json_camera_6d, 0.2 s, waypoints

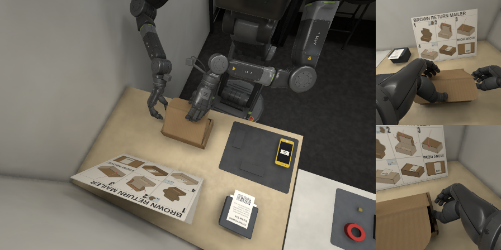R -116 -50 861, 41 74 53, -82 56 -14, 20, tips 15 29 125, 21 65 125, 4 64 125, -13 64 121, -27 67 109. L 8 -68 770, -39 35 85, 12 -89 43, 62, tips 15 -9 125, 21 -86 125, 4 -85 125, -12 -86 122, -26 -85 110. Base. Camera 1637, -14 -38 -91
{"right": {"position": [-0.116, -0.050, 0.861], "rotation": [0.398, 0.377, -0.836, -0.819, 0.556, -0.140], "gripper": 0.020, "thumb": [0.015, 0.029, 0.125], "index": [0.021, 0.065, 0.125], "middle": [0.004, 0.064, 0.125], "ring": [-0.013, 0.064, 0.121], "little": [-0.027, 0.067, 0.109]}, "left": {"position": [0.008, -0.068, 0.770], "rotation": [-0.911, -0.275, -0.306, 0.125, -0.894, 0.431], "gripper": 0.062, "thumb": [0.015, -0.009, 0.125], "index": [0.021, -0.086, 0.125], "middle": [0.004, -0.085, 0.125], "ring": [-0.012, -0.086, 0.122], "little": [-0.026, -0.085, 0.110]}, "base": [0.000, 0.000, 0.000]}

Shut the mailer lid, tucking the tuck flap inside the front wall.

{"right": {"position": [-0.113, -0.046, 0.871], "rotation": [0.401, 0.378, -0.834, -0.818, 0.559, -0.139], "gripper": 0.020, "thumb": [0.015, 0.028, 0.125], "index": [0.021, 0.064, 0.125], "middle": [0.004, 0.064, 0.125], "ring": [-0.013, 0.064, 0.121], "little": [-0.027, 0.066, 0.109]}, "left": {"position": [0.008, -0.069, 0.770], "rotation": [-0.911, -0.276, -0.306, 0.125, -0.893, 0.432], "gripper": 0.062, "thumb": [0.014, -0.009, 0.125], "index": [0.021, -0.086, 0.124], "middle": [0.004, -0.086, 0.125], "ring": [-0.012, -0.086, 0.122], "little": [-0.027, -0.089, 0.109]}, "base": [0.000, 0.000, 0.000]}
